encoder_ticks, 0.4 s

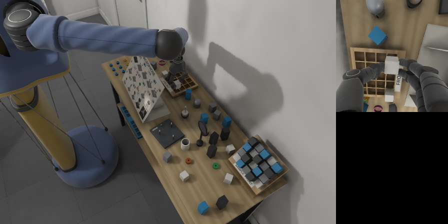R joints 91 34 -122 96 -59 -2 -35, 758 -221 107, 0 1 -100, -99 -11 0, 30, tips 0 -27 176, 15 25 178, -15 25 178. Torso joints 893. Base. Camera 245 -1257 1296, 24 56 -79, 92 -40 0
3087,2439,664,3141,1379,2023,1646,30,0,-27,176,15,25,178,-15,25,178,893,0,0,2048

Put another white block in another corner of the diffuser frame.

3063,2429,661,3120,1391,2012,1637,15,0,-4,167,15,7,172,-15,7,172,893,0,0,2048
